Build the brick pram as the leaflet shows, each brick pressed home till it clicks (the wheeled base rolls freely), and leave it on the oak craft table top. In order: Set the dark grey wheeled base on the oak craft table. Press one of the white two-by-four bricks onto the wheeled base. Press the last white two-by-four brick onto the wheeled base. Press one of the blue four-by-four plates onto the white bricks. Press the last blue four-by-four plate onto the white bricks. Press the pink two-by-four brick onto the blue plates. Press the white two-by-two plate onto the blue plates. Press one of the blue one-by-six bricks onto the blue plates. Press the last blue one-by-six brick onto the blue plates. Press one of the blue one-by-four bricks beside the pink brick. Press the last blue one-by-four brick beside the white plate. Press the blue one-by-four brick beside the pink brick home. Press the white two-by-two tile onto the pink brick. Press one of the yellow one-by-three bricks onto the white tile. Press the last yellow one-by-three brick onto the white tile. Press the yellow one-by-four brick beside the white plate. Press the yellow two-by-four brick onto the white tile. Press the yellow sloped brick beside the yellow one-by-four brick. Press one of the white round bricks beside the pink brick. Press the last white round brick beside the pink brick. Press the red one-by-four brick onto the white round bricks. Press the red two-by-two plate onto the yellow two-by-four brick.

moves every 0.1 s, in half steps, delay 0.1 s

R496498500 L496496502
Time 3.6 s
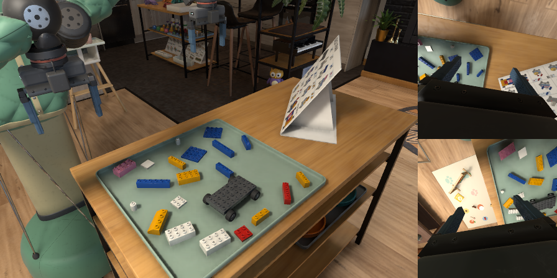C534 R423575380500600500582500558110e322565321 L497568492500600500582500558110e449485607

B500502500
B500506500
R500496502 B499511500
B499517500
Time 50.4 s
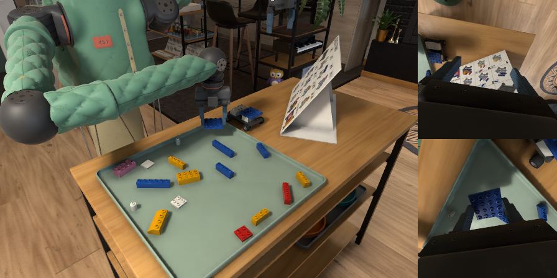C534 R502624460500600500600500504063e401570382 L571568550500600500582500558110e522485664

R541490567500464498500
R541490565500464500500
R543490565500464500500
R543490567500464498500
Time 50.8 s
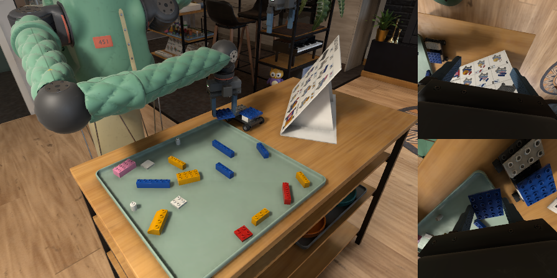C534 R511622475500600500595500530063e416569389 L571568550500600500582500558110e522485664

R543490569500464498500
R541492565500466500500
R536496558500468500500
R533500552500472498500
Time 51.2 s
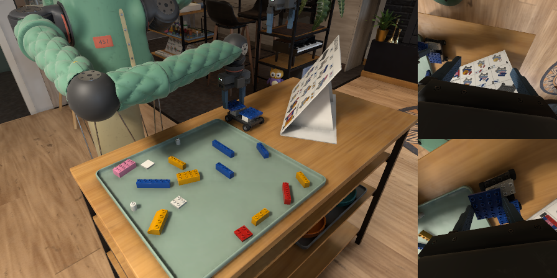C534 R521621489500600500584500554063e429567399 L571568550500600500582500558110e522485664

R521506532500480498500
R508510519500488500500
R501508506
hold
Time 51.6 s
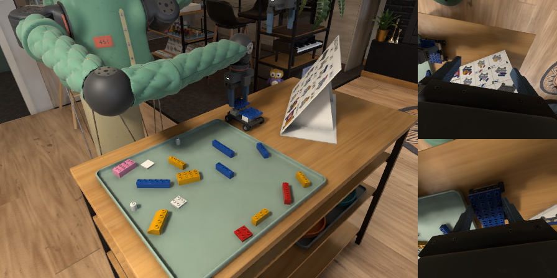C534 R525623495500600500577500564063e436567405 L571568550500600500582500558110e522485664

hold
hold
R498504500
R500512500
R500510498
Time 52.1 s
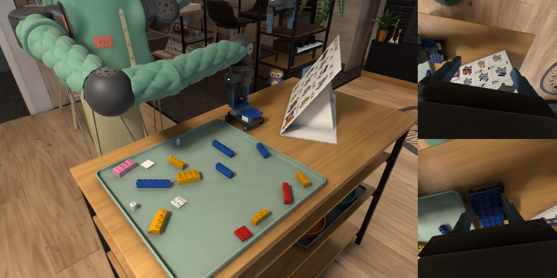C534 R525624495500600500577500564063e437567405 L571568550500600500582500558110e522485664

R498506498
hold
R498500500
R498500500
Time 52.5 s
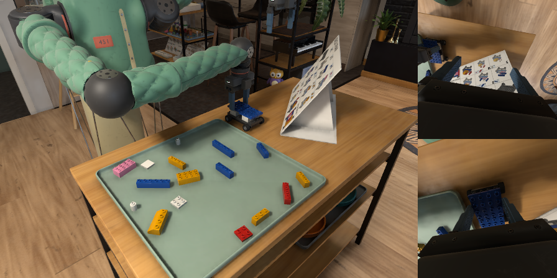C534 R525626495500600500577500564063e436568405 L571568550500600500582500558110e522485664

hold
R496500502
R498502502
R498508500
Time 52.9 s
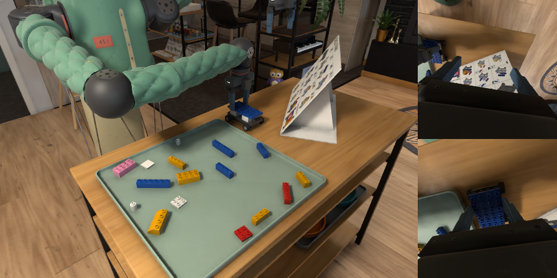C534 R526626495500600500577500564063e436569405 L571568550500600500582500558110e522485664

R498514500
R496520500
R496524502
hold
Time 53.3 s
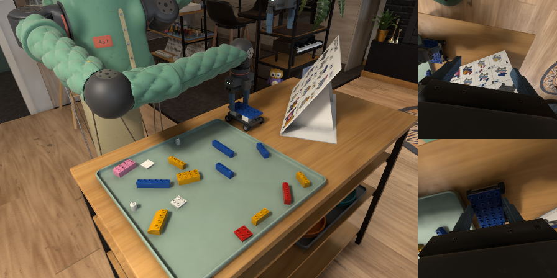C534 R526627495500600500577500564063e436569405 L570568550500600500582500558110e523485664

hold
hold
hold
hold
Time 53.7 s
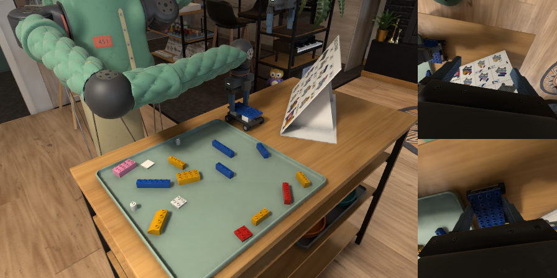C534 R526628495500600500577500564063e437569405 L571568550500600500582500558110e523486664

hold
R496508500
R496498500500502500514
R496498500500502500510
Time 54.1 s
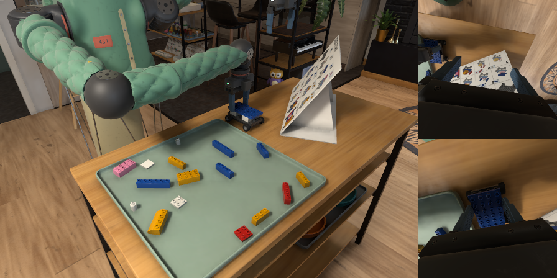C534 R526628494500600500577500564063e437569405 L571568550500600500582500558110e523486664

R496496502
hold
R496490502
R496474500
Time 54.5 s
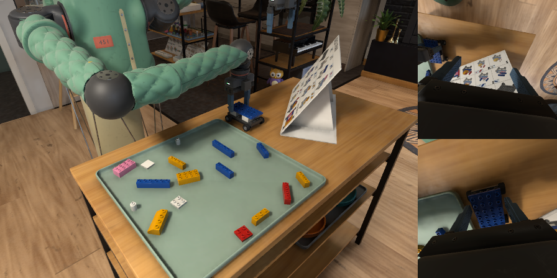C534 R525627495500600500577500564073e436569405 L571568550500600500582500558110e522485664

R491458493500498500500
R463462472500496500500
R433478449500494500500
R418494435502494500500
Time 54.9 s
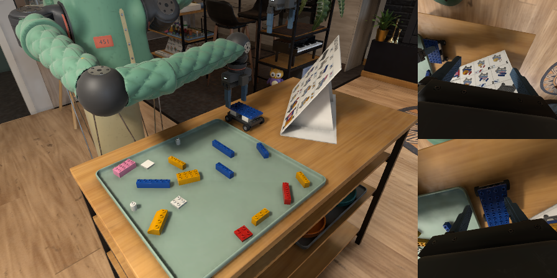C534 R521621491500600499576500565073e434565402 L571568550500600500582500558110e522485664

R415502431502494500503
R417506433500494500500
R415506433500494500504
R416504435500494502500e412512454
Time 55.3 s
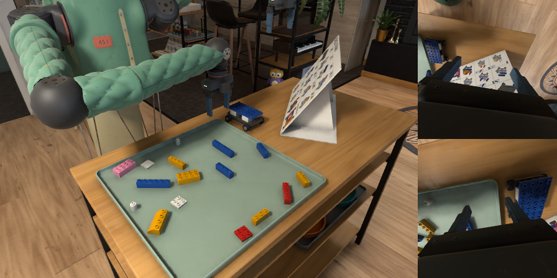C534 R503622476501600500573499569077e415565389 L570568550500600500582500558110e522485664

R413504432500496502500e406508456
R414504435500496500500e404504460
R413504430500494500503
R415504433500494502500
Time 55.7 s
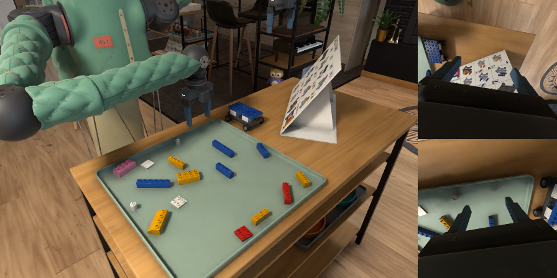C534 R485623462501600500570499571080e394566378 L571568550500600500582500558110e522486664

R415502433500494502500
R417502433500494500500
R415504431500494500500
R413504430500494500500
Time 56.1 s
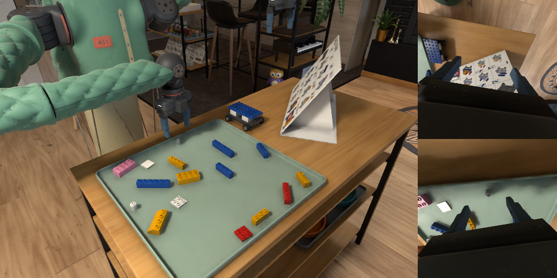C534 R468624447501600500567499574080e370565372 L571568550500600500582500558110e522486664

R415504433498494502500
R413502432498494502500e388490496
R416502435500494500500e389486502
R416504435500494500500
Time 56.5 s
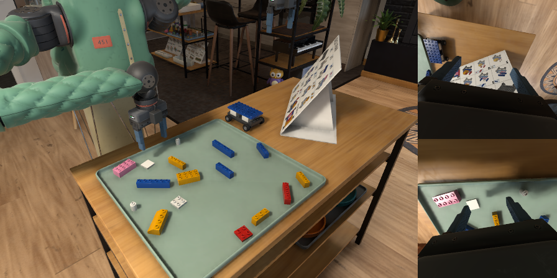C534 R450625432500600500563500577080e344564369 L571568550500600500582500558110e522486664

R422504437500496500500
R435506449500496500500
R448508460500496500500
R465510472
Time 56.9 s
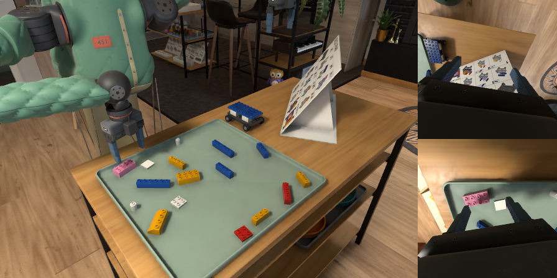C534 R435627420501600500560499580080e320562371 L570568550500600500582500558110e522486664

R480510484
R489506493
hold
hold
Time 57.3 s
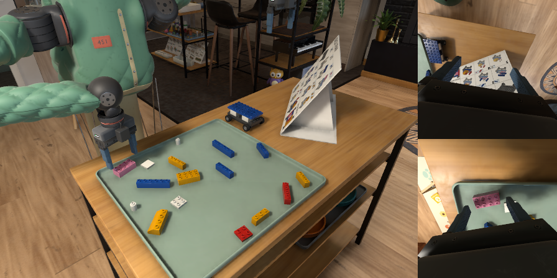C534 R431629417500600500560500580080e313563373 L571568550500600500582500558110e523486664

R498498500
R498502500
R498518500
R498534500500502500500
R498538500e506512499
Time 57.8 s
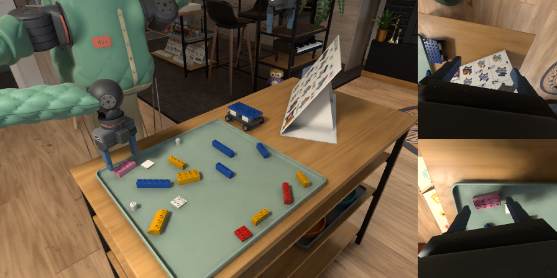C534 R431632417500600500560500580080e313563373 L571568550500600500582500558110e523486664

R496528500e508512501
R498514500e504506498
R498504502e504502498
Re504500498
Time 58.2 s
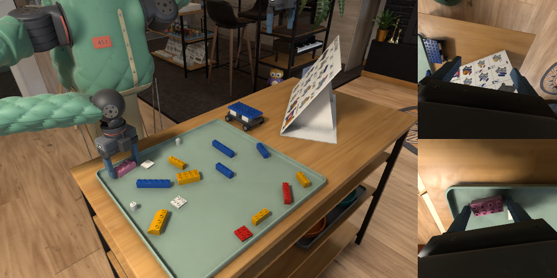C534 R431637416500600500561500579080e313566373 L571568550500600500582500558110e523486664

R498498502500500500460
R498498500500500500460
R498498500500500500460
R498498500500500500460
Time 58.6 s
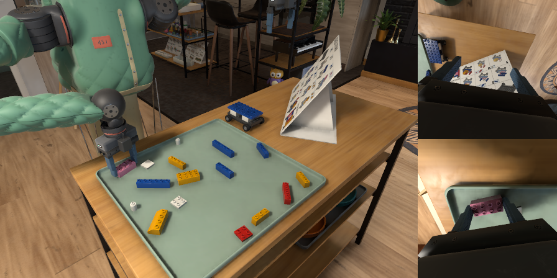C534 R431637416500600500561500579063e314566373 L571568550500600500582500558110e523486664

R498494502500500500490
R502476504500504500490
R509458509500510500490
R534458524500520500500
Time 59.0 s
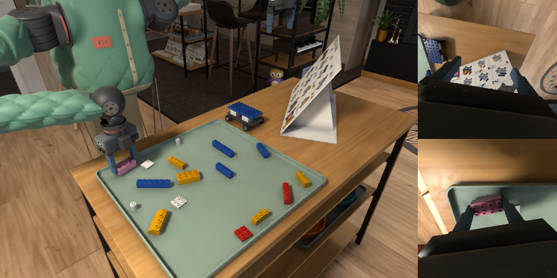C534 R432634417500600500563500578063e314565373 L571568550500600500582500558110e523486664

R556468540500530500500
R569480548500536500500
R571486548500536500500
R573488550500536498500e605508493
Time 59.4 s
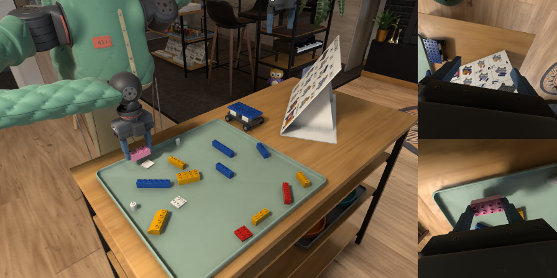C534 R444628425500600500578500562062e328565370 L571568550500600500582500558110e523486664

R569490550500536498500
R569490550500536500500
R571490552500536500500
R571488552500536498500
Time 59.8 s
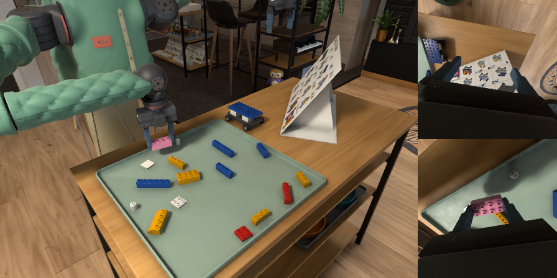C534 R460627436499600500592501539062e350567370 L571568550500600500582500558110e522485664

R569488550500536498500
R571490548500536498500
R571490550500536500500
R573488552500538500500
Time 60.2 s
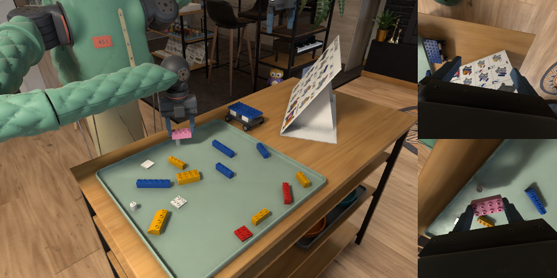C534 R476625446500600500599500513062e371569372 L571568550500600500582500558110e522485664

R573488552500538498500e596502526
R569490550500536498500e591502530
R571488550500536498500e591504534
R571488550500536500500e589510538
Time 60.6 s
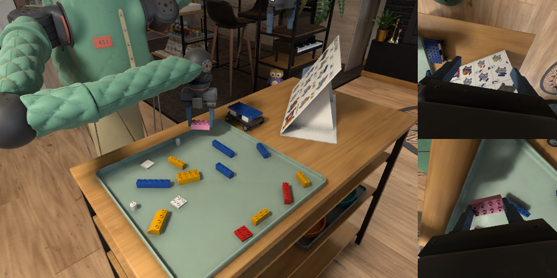C534 R491623457500600500599500485062e391570378 L571568550500600500582500558110e522486664

R571488550500536500500
R569490550498534498500
R571490548498536498500
R571488550500536498500
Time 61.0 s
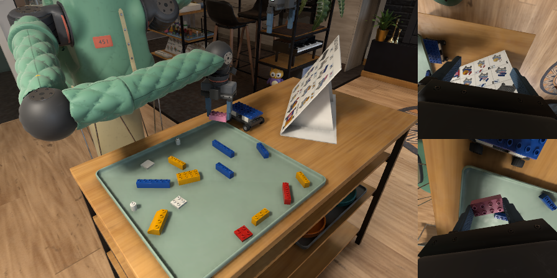C534 R507621468500600500592500460062e409571386 L571568550500600500582500558110e522485664

R571488550500536498500
R569488550500536498500
R567488547500534498500
R562490545500532500500
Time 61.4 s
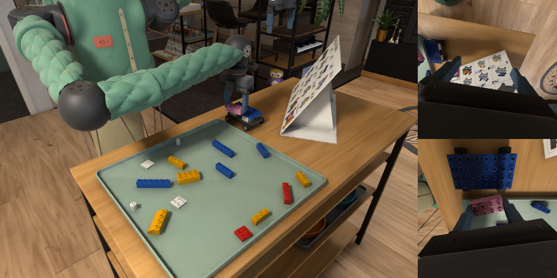C534 R523620478500600500577500436062e424571396 L571568550500600500582500558110e522485664

R551496536500526500500
R533504526500518498500
R515510512498512498500
R502506504
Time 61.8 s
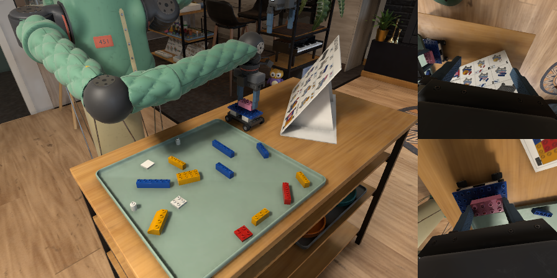C534 R533620485500600500565500424062e435572405 L571568550500600500582500558110e522485664

hold
hold
hold
R500504500
R500508500
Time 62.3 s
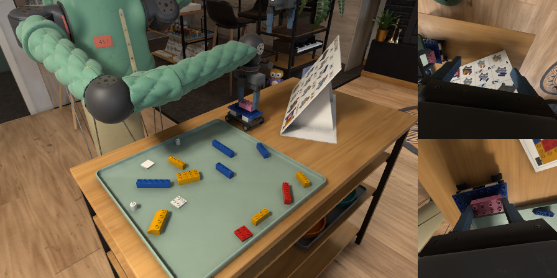C534 R533621485500600500564500423062e436572405 L571568550500600500582500558110e522485664

R498508500
R498504500
R496502500
R496500500
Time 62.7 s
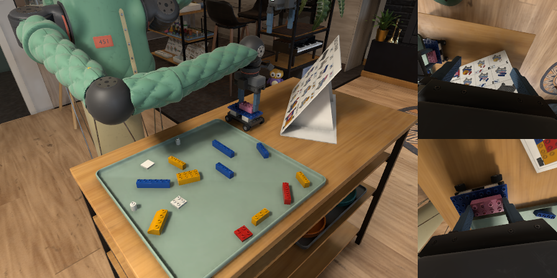C534 R533623485500600500564500423062e436573405 L571568550500600500582500558110e522485664

R496500500
R498500500
R498502502
R498504502
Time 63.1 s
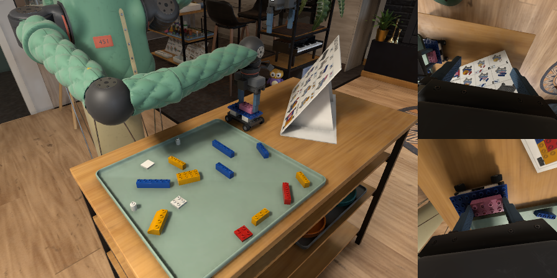C534 R533623485500600500564500423062e435573405 L571568550500600500582500558110e522485664

R498510502
R498516500
R498520502
R498526502
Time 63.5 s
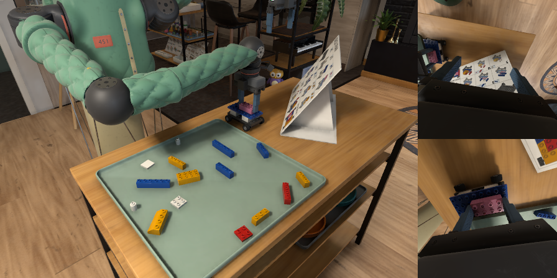C534 R533623485500600499564499423062e436573406 L570568550500600500582500558110e522485664

hold
hold
hold
hold
